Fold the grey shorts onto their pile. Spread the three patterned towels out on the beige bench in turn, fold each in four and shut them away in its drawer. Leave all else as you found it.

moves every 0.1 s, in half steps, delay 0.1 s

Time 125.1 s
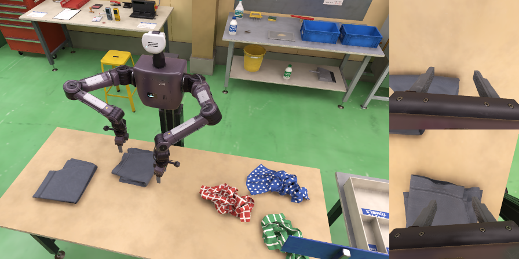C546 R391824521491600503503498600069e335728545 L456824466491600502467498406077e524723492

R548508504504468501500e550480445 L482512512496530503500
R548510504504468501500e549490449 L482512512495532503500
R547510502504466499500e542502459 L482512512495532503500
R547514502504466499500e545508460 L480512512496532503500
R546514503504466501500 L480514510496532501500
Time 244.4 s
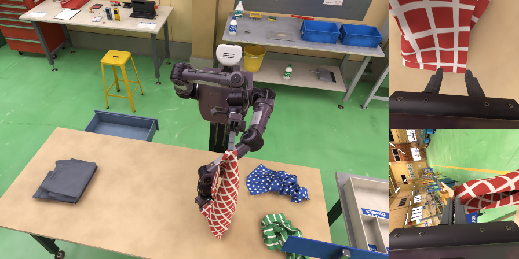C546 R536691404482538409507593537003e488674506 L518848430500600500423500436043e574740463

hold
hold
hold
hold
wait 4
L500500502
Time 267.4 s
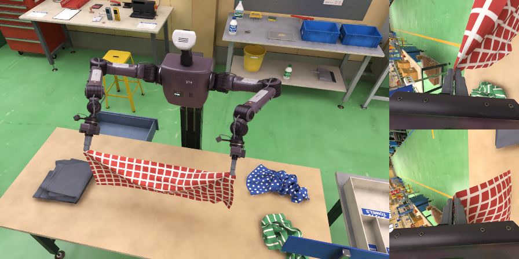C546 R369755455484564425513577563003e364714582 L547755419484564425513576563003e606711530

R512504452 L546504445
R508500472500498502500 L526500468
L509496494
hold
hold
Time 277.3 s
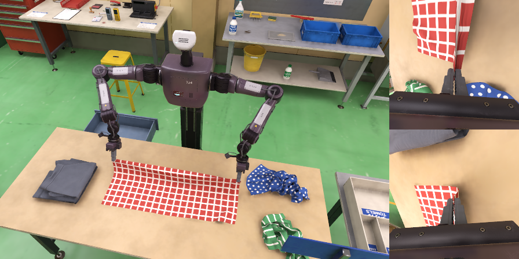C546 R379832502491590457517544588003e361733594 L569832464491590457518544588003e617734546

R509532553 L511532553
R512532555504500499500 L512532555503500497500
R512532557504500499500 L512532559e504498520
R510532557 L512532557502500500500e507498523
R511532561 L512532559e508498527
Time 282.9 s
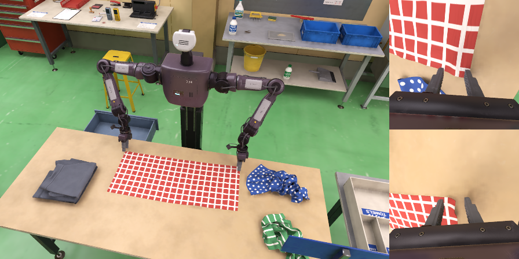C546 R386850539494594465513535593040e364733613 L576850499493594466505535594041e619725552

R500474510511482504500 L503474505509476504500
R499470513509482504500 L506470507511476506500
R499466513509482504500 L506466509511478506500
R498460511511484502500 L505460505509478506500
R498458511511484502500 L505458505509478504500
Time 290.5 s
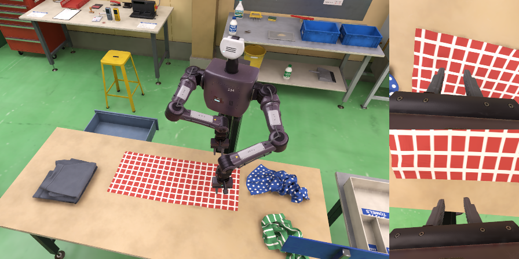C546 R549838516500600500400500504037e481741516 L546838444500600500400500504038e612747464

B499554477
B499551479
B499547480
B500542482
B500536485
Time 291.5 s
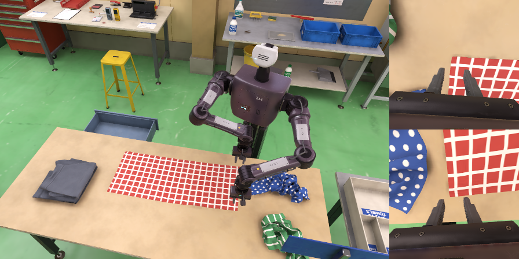C546 R577838501500600500401500516037e509741509 L565838430500600500401500516038e633747443

hold
L499498503
hold
hold
hold
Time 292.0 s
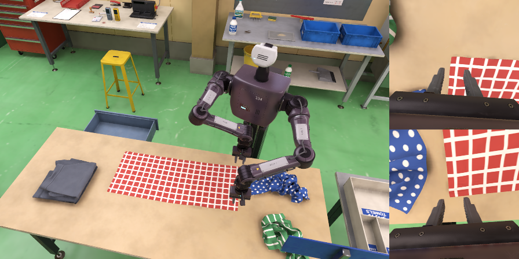C546 R576838501500600500401500516037e510741509 L565838430500600500401500516038e634747443

hold
hold
R493526504 L491524505e480500503
R488550507 L485550509e471508506
R485554507 L484556508e466520509
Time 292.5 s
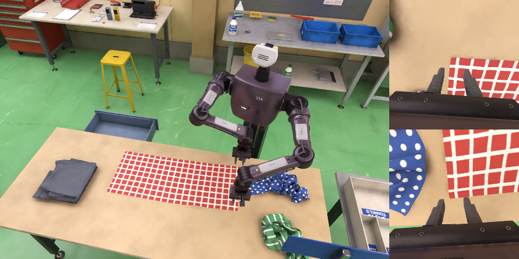C546 R575844502500600500401500516037e510744509 L564843431500600500401500516038e631748443

R487546506 L485548507500502500500
R491538505 L490536506
R496528505500502500500 L497528507
R499520503 L498520504
R499514503 L499514503
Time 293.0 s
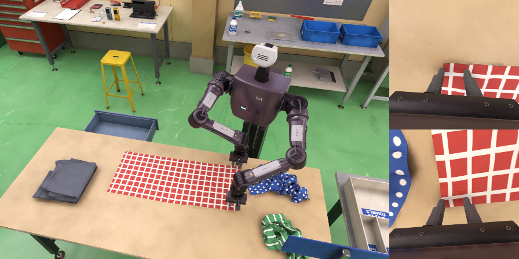C546 R573853502500600500401500517037e509749511 L561853432501600500401500517038e627752445

R499510503 L501508502
R499506503499500498497 L499504503
R499502503499500498496 L501502502500500500497
R501504502500500500509
hold
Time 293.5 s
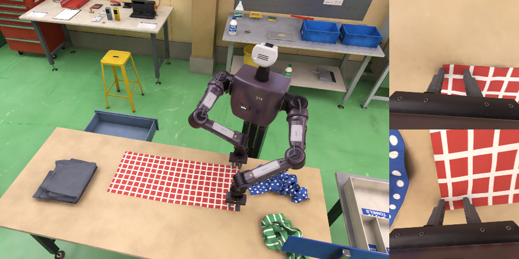C546 R573855502500600500401500517033e509750511 L561855432500600500401500517037e626753445

L501502502500500500509
hold
hold
hold
hold
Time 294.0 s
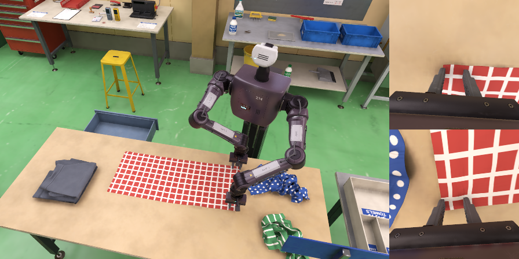C546 R573855502500600500401500517036e509750511 L561855432500600500401500517035e626753445

hold
hold
R499504503500500500497 L501502502500500500497
hold
hold
R499504503500500500496 L502502503500500500508
R499504503500500500508
R499504503500500500497 L501502502500500500497
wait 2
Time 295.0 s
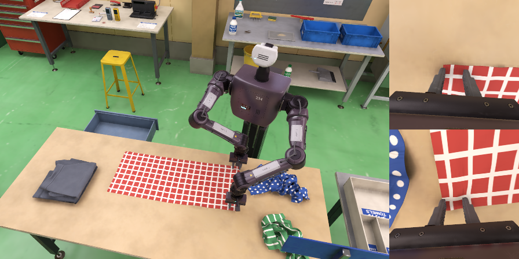C546 R573855502500600500401500517032e509750511 L561855432500600500401500517034e626753445

L502502503499500498508
L502502503499500498497
R499504503500500500497
hold
R499504503500500500497
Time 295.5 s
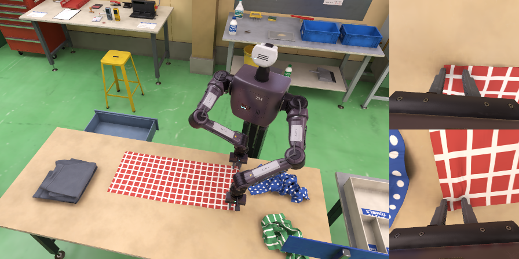C546 R573855502500600500401500517027e509750511 L561855432500600500401500517032e626753445

hold
R499504503500500500497 L501502502500500500497
hold
R499504503500500500497 L502502503500498500497
hold
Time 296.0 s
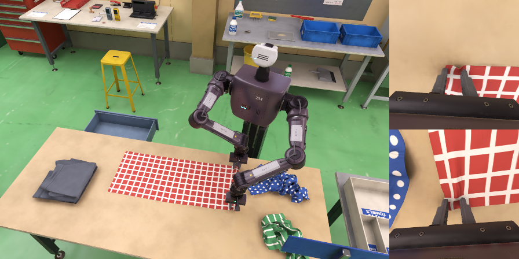C546 R573855502500600500401500517020e509750511 L561855432500600500401500517023e626753445

R499504503500500500497 L502502503500500500497
hold
R499504503500500500497 L501502502500500500497
hold
R499504503500500500497 L501502502500500500497
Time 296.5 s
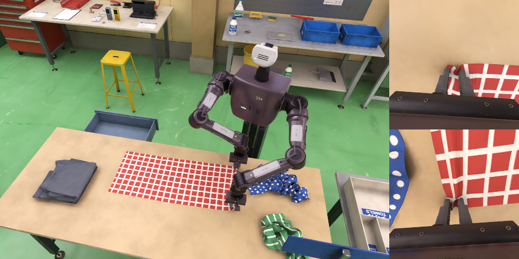C546 R573855502500600500401500517015e509750511 L561855432500600500401500517018e626753445

hold
R499504503500500500497 L504502502500500500497
hold
R499504503500500500497 L501502502499500498497
hold
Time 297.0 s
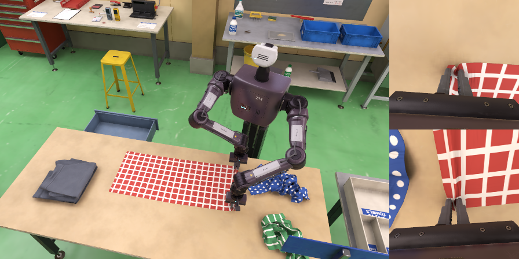C546 R573855502500600500401500517009e509750511 L561855432499600500401499517014e627753445

L501502502502500499497
hold
L501502502500500500497
hold
hold
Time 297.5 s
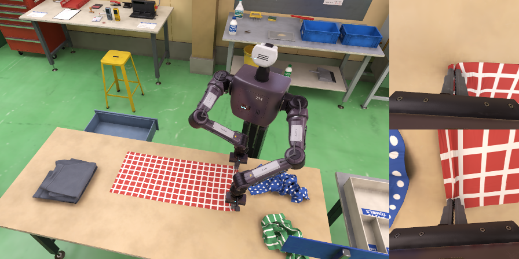C546 R573855502500600500401500517003e509750511 L561855432500600500401500517002e626753445

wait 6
R496478505 L499478503
R493454507 L494454506
R493444507 L488442507
R492446510 L490442511
R488446512 L487444510
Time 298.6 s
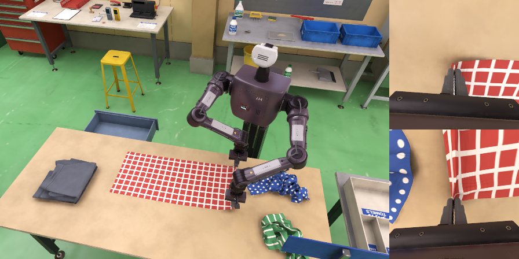C546 R572847503500600500401500517003e507745511 L560847432500600500401500517002e627750444

R486448511 L486448511e484466496
R483450510500502500500e480462510 L481448511e479456496
R484450512e484450508 L481450511e476456498
R483452515e486444511 L482452513500502500500e477458500
R482454516e482450513 L482452516e477456500
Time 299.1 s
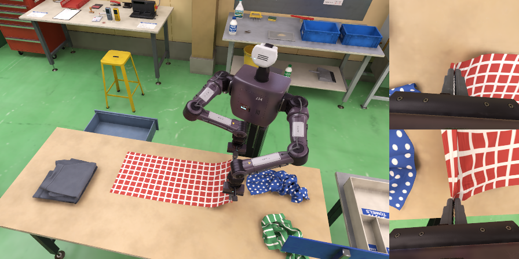C546 R567831506500600499402500517003e501731514 L555831435500600500401500517002e624737443

R477454516e486476508 L480452517e474458504
R477458516500502500500e471470525 L479456515e476462507
R486474511 L485474509e481476507
Le489496505
hold
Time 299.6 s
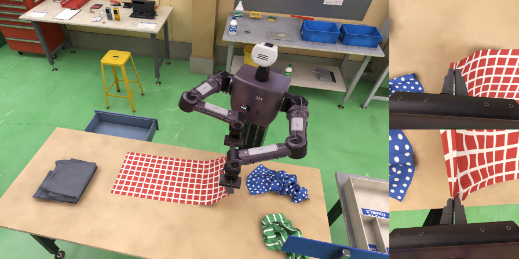C546 R563822509500600499402501518003e496725518 L550822438500600500402500518002e620729444

hold
hold
hold
hold
R502500503 L499498503
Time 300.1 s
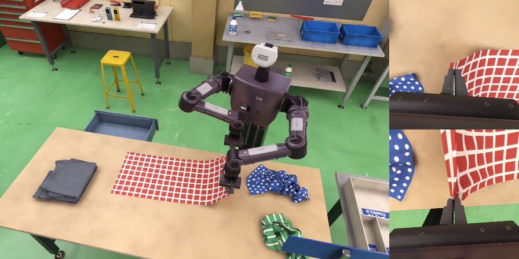C546 R563822509500600499402500518003e496725518 L550822438500600500402500518002e620729444

hold
hold
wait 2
B501498500
B503494500
B506488500
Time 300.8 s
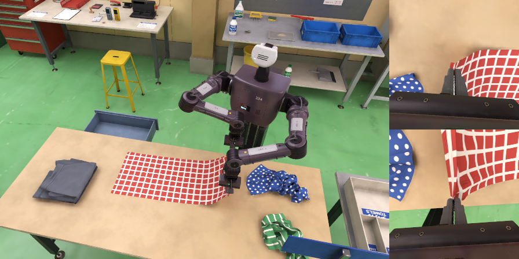C546 R563822509500600499402500518003e496725518 L550822438500600500402500518002e619729444

B509481500
B512474500
B514468499
L498498504 B517462499
B520457499
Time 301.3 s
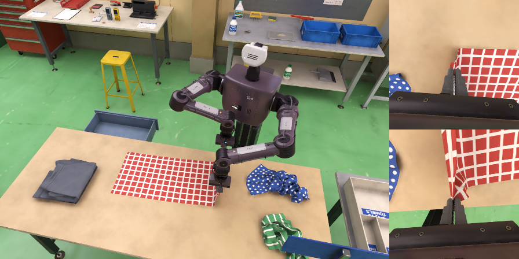C546 R545822511500600499402500519003e478725520 L532822440500600500402500518002e601729446

B522453500
B524449500
B525445499
B527442499
B528440499
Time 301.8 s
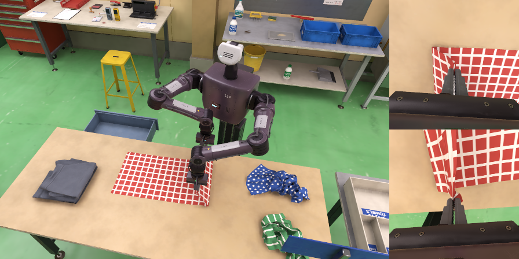C546 R517822514500600500402500519003e453725523 L504822444500600500402500518002e577729449

B529438499
B530437499
B530437499
B529437499
B529437499
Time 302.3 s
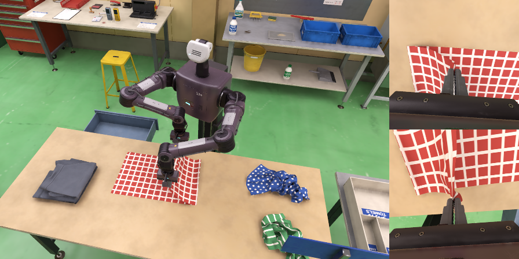C546 R478822519500600499402500519003e415725528 L465822448500600500402500519002e539729453

B528439499
B527442499
B526445500
B524448500
B522452499
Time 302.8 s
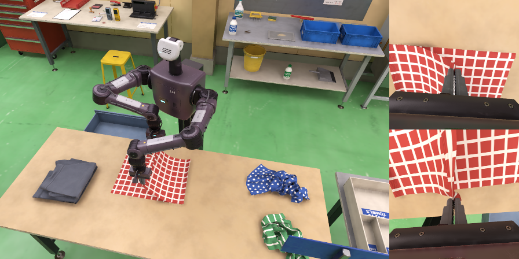C546 R439822524500600499402500519003e372725533 L425822453500600500402500519002e495729458

B520457499
B518462499
B515467500
B512473500
B510480500
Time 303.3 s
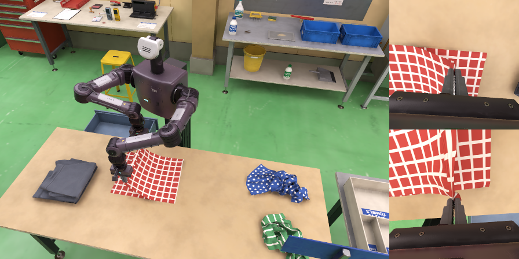C546 R418822527500600499402501519003e353725536 L404822456500600500402500519002e476729460

B507486500
B504492500
hold
hold
hold
